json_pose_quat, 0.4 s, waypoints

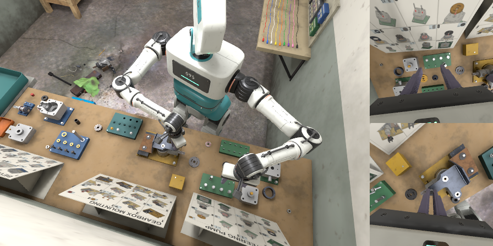R 378 83 115, 0 -1 -100, -40 -92 1, 11. L 400 400 212, 0 0 -100, 35 -94 0, 60. Base. Camera 674 333 1090, -39 -26 -88, -59 81 2
{"right": {"position": [0.378, 0.083, 0.115], "rotation": [0.004, 0.979, -0.205, 0.001], "gripper": 0.011}, "left": {"position": [0.400, 0.400, 0.212], "rotation": [0.000, 0.984, 0.177, 0.001], "gripper": 0.060}, "base": [0.000, 0.000, 0.000]}

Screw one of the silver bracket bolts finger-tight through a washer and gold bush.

{"right": {"position": [0.379, 0.083, 0.115], "rotation": [0.001, 0.836, -0.549, 0.000], "gripper": 0.000}, "left": {"position": [0.400, 0.400, 0.213]}}
